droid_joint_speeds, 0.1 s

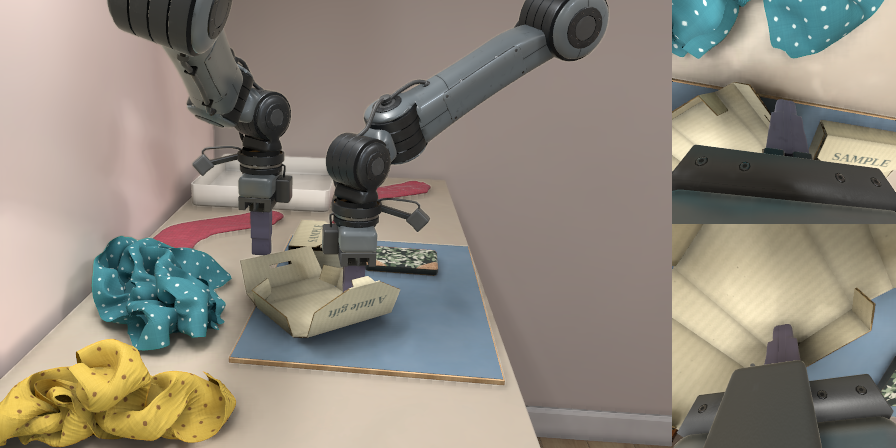R joints 3 18 -66 78 -23 -62 36, 196 -44 22, 0 0 -100, 77 -64 -1, 0. L joints 19 3 -54 60 -41 -63 -50, 362 -5 68, 1 0 -100, 65 -76 0, 0. Torso joints 786. Base. Camera -377 559 422, 67 -66 -32, -69 -72 3

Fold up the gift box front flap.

[0.00, 0.00, 0.00, 0.00, 0.00, 0.00, 0.00, 1.00, -0.14, 0.11, -0.03, 0.27, -0.04, -0.08, 0.11, 0.99, 0.000, 0.000, 0.000, 0.00]
